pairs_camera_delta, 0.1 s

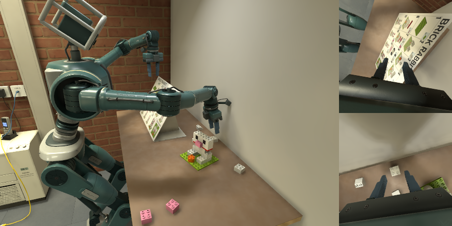R 235 82 957, 22 86 45, 27 39 -88, 49. L -95 -231 1085, 0 92 39, 83 -22 52, 40. Base. Camera 1287, 0 -92 -39

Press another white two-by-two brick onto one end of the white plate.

R: position x=+3 y=+13 z=+12 rotation rx=-0.5 ry=-2.7 rz=-2.9 | L: position x=+0 y=+0 z=+0
